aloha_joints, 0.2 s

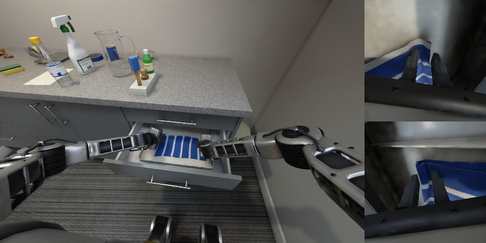R joints 66 8 -126 67 -164 47 25, 547 -54 29, 70 4 -71, -71 -3 -70, 22. L joints 42 39 -81 75 -164 24 -35, 545 191 30, 66 -24 -71, 67 -25 70, 23. Torso joints 372. Base. Head 8 46. Camera 118 11 630, 69 10 -72, 14 -99 0
[0.729, 0.674, -1.412, 1.308, -2.864, 0.412, -0.619, 0.21, 1.160, 0.145, -2.203, 1.176, -2.867, 0.822, 0.430, 0.20, 0.372, 0.000, 0.000, 0.000, 0.138, 0.804]

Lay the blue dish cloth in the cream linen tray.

[0.767, 0.680, -1.440, 1.313, -2.807, 0.425, -0.643, 0.22, 1.178, 0.149, -2.201, 1.181, -2.832, 0.809, 0.405, 0.21, 0.371, 0.000, 0.000, 0.000, 0.137, 0.803]
